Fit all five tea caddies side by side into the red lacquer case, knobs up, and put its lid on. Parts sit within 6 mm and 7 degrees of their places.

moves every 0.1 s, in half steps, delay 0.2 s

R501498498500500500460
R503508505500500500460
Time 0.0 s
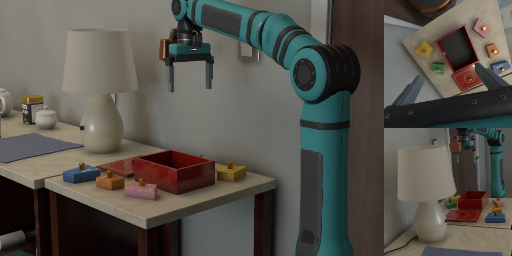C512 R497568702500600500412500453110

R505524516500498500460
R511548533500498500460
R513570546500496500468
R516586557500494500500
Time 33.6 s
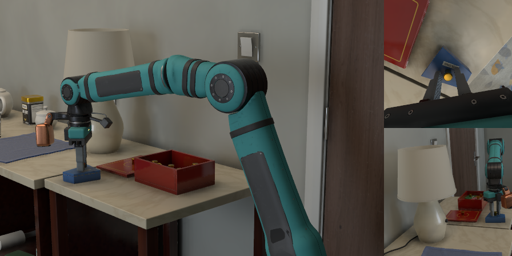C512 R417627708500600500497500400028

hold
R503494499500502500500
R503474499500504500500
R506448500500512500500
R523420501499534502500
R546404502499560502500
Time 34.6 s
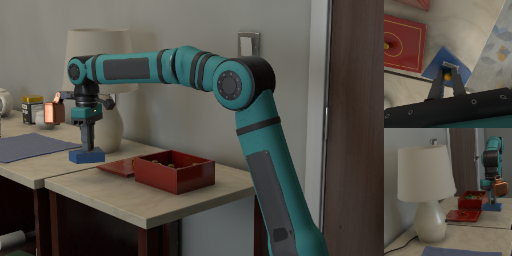C512 R425611709500600500463500407017

R627490502501584498500
R627496502501584498500
R629500502501582498500
R629502502501582498500
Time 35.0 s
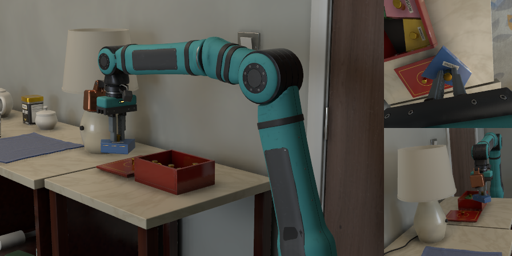C512 R447606709499600499420499440017

R627502502501582498500
R621500502500578500500
R600500502500562500500
R573500502501544498500
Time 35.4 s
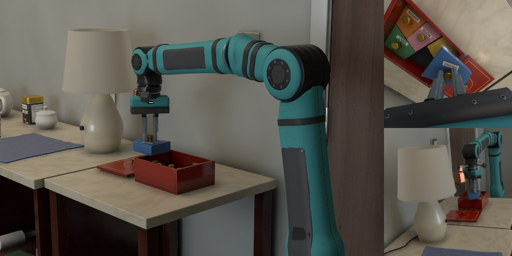C512 R471606710500600499400500490017

R540500500501522498500
R517498499501508498500
hold
hold
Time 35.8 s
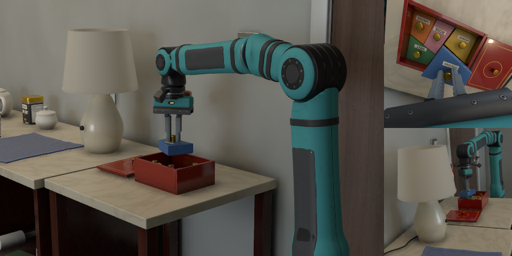C512 R486607710500600500403500523017

hold
hold
R500518500
R499538502
R501550504
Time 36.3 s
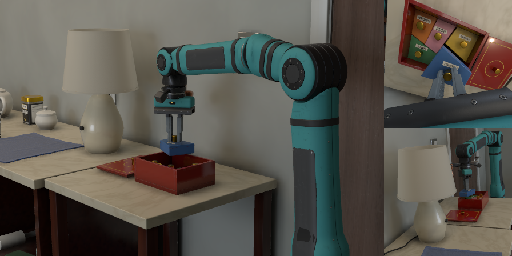C512 R486607710500600500403500523017

R501548504
R502544501
R503540499
R503538499
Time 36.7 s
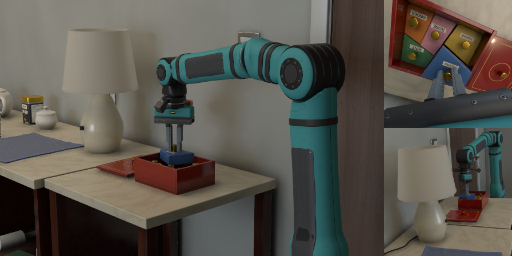C512 R486614711500600499403500523017

R501534498
R501522498
hold
hold
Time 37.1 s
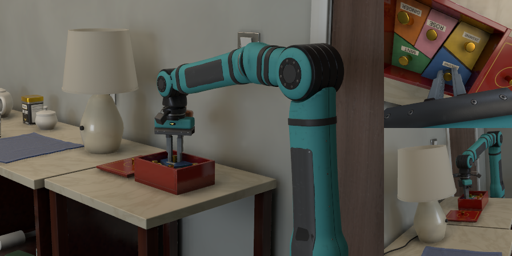C512 R486623711500600500403500523017

R503498499500498500512
hold
R501498498
R501498498
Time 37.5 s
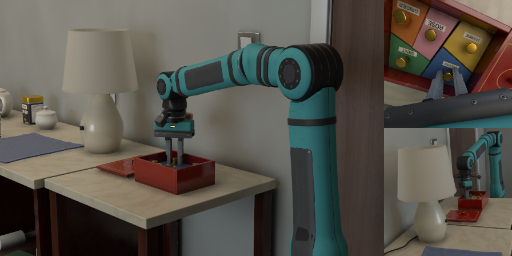C512 R486624711500600500403500523028

R501494498
R503478499
R500456500
R489434509
R473424521
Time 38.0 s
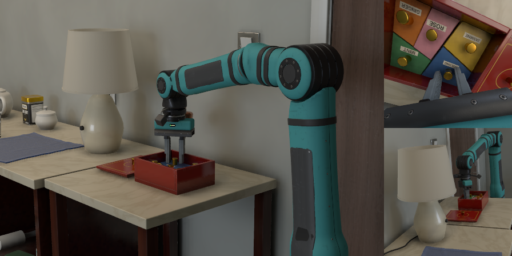C512 R486622711500600500402500522029

R447442544
R425470560500500500509
R410494573
R408502574
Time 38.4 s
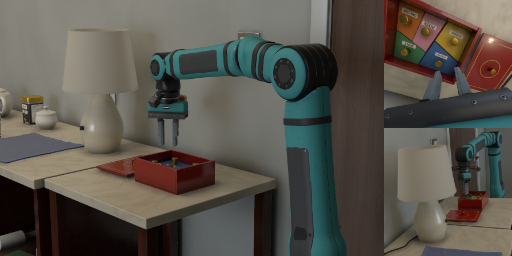C512 R479610716500600500402500522029

R411506571
R417506566501498503500
R433504555
R452500540
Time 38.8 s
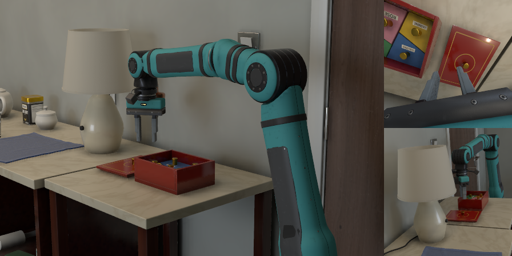C512 R462611730501600500402501522038

R475498520500500500500
hold
R500498500
hold
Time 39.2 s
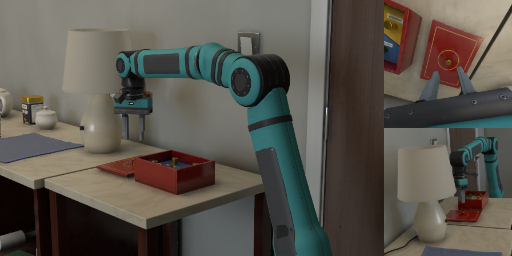C512 R454612737500600500402500521038

hold
R501514498
R501532498
R503554499
R503568499
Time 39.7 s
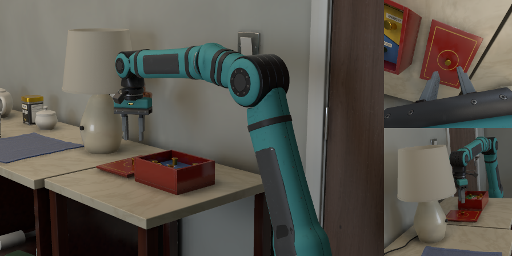C512 R453613737500600500402500521038

R503566499
R503554499
R503538499
R503528499500500500490
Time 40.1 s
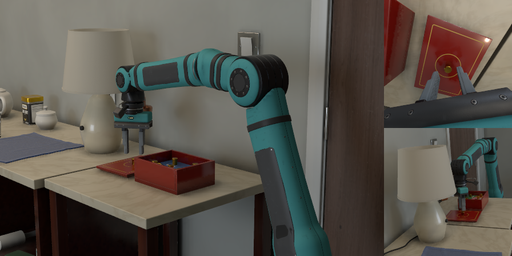C512 R453623737500600500402500521038

hold
R501506498
hold
R503498499502500501472
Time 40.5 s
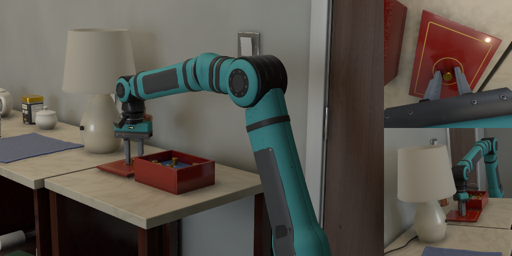C512 R453631737500600500402500521029

hold
hold
hold
R500492500
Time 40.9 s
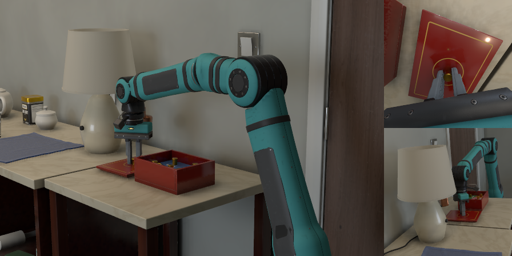C512 R453631737500600500402500521017

R501476498
R503454499
R503422499
R505400497500498500500
R510398488500484500500
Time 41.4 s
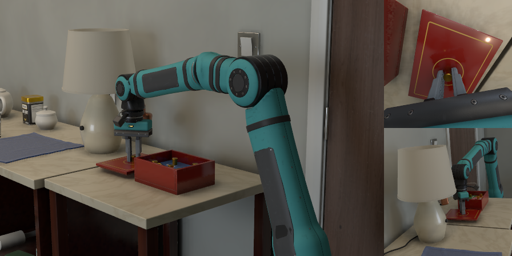C512 R453629737500600500402500521017

R522414475500468500500
R537446455500448500500
R550474440500434500500
R559494432498426499500
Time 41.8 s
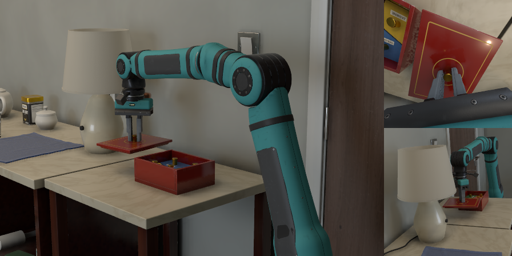C512 R455611735500600500401500512017

R559500430498424499500
R559502432500424500500
R559502430500424500500
R559502430500424500500
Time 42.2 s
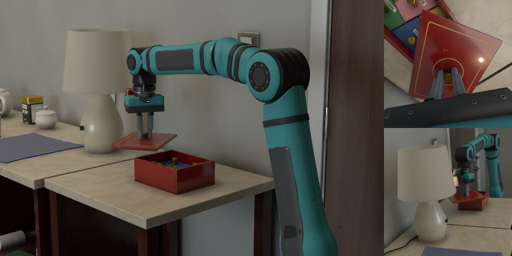C512 R465608724500600500406500466017

R559502430498424499500
R559502432500424500500
R556502434500426500500
R549502442500440500500
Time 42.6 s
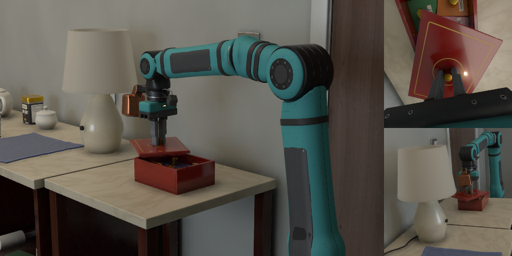C512 R476610711500600500434500425017

R539500456498456499500
R523498474498476499500
hold
hold
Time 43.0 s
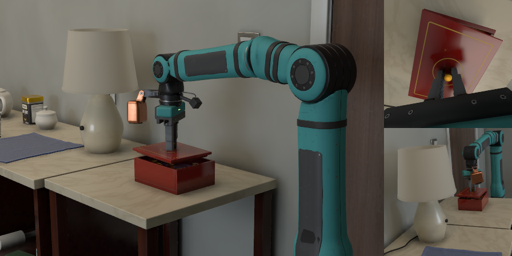C512 R484610701500600501467501406017

hold
R503506499
R503516497
R503522499
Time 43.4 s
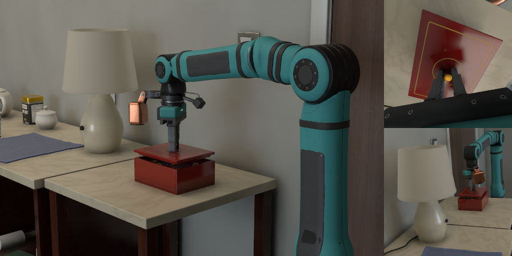C512 R486611699500600500474500404017

R501520498
hold
hold
R503500499
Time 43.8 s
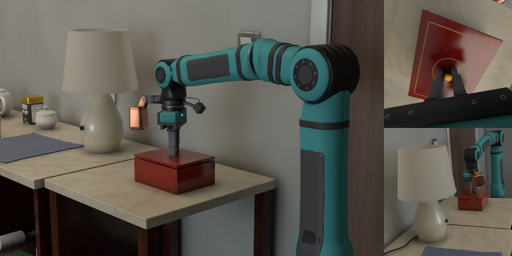C512 R486615698500600500474500404017

hold
hold
R503502499500500500533
hold
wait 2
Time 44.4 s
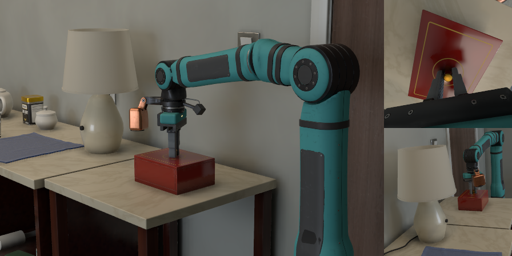C512 R486615698500600500474500404030

R501490496
R501470496
R501442496
R504414493
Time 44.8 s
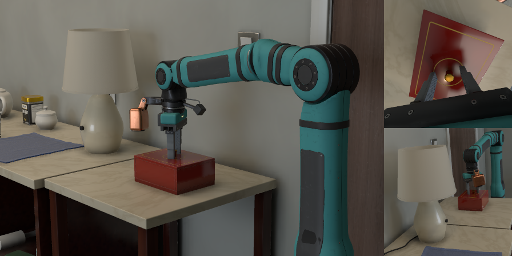C512 R486615699500600500474500404050

R515402479
R531402461
R545418443
R556440427
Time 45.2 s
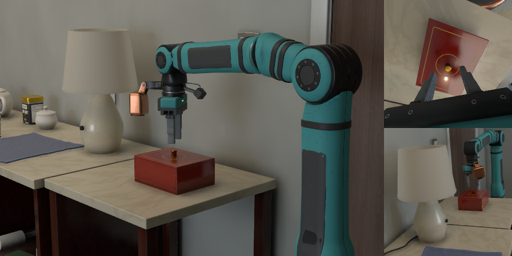C512 R487602697500600500474500404050

R555462429
R546478441
R530488463
R514494481
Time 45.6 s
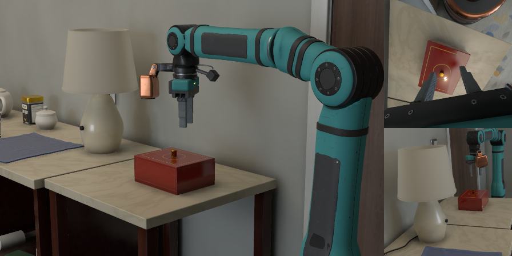C512 R496589685500600500474500404050

hold
hold
hold
hold
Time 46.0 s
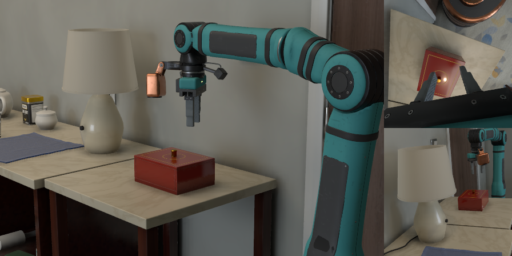C512 R500588681500600500474500404050

hold
hold
hold
hold
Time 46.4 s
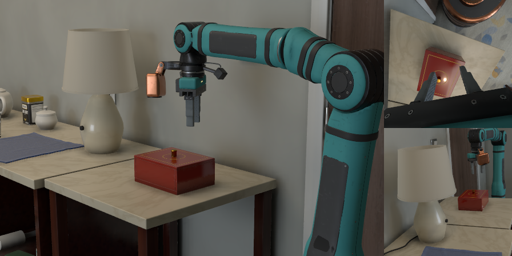C512 R500588681500600500474500404050

hold
hold
hold
hold
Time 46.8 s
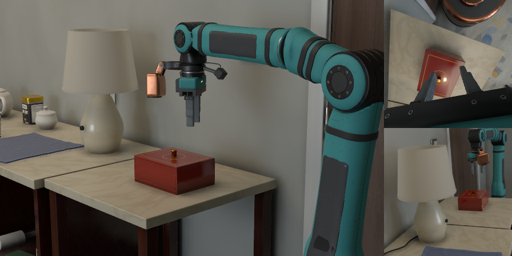C512 R500588681500600500474500404050

done
